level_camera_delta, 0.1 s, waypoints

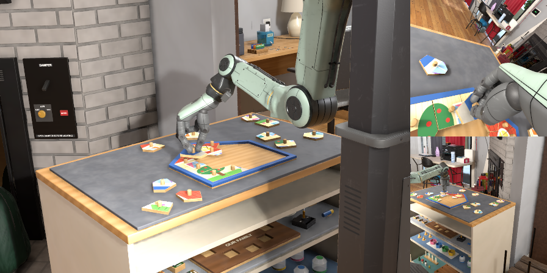R -58 537 1554, 0 100 1, -99 0 16, 3, tips 20 46 149, 31 68 150, 8 67 150, -13 49 75. Base. Camera 615, -1 31 95, 100 5 0

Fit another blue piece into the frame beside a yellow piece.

R549501492500508499497t500502500i499499500m500499500r500500500 B500500500
